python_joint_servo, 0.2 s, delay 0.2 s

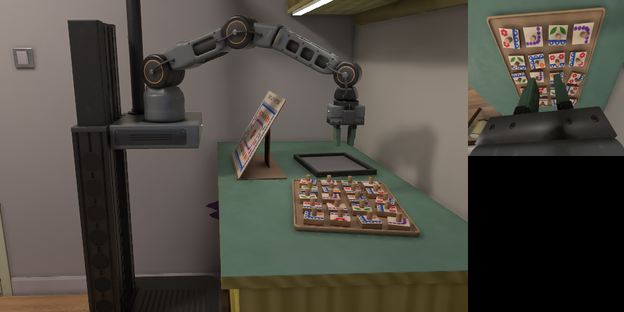R joints 27 62 55 0 64 -115, 604 -275 164, 0 0 -100, 100 -4 0, 28. Torso joints 587. Base. Camera 246 -1405 406, 4 97 -24, 100 -4 0
arm.servo_j([0.467, 1.074, 0.956, 0.000, 1.110, -1.999])
arm.gripper.move(0.028)
torso.move(0.587)
base.move(0.000, 0.000, 0.000)

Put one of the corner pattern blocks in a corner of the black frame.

arm.servo_j([0.500, 1.086, 0.962, 0.069, 1.124, -2.058])
base.move(0.000, 0.000, -0.001)
